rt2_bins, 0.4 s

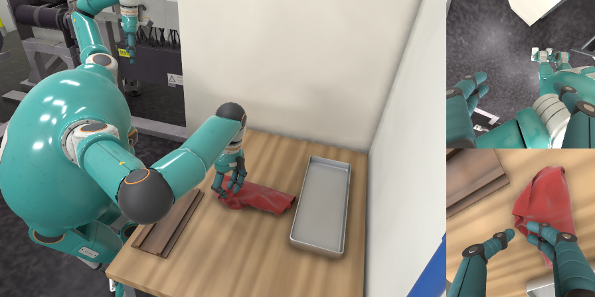R 402 -315 940, 0 0 -100, 86 52 0, 18, tips 0 -18 145, 12 17 147, -12 17 146. L 197 328 1101, -10 -1 -99, -1 -100 1, 106, tips 0 62 145, 12 -61 146, -12 -61 146. Base. Camera 209 -950 1583, 21 77 -60, 97 -26 1

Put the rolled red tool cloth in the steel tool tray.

0 128 128 139 128 128 128 218 128 128 128 128 128 128 128 128 128 128 128 128 128 128 128 39 128 128 128 128 128 128 128 128 128 128 128 128
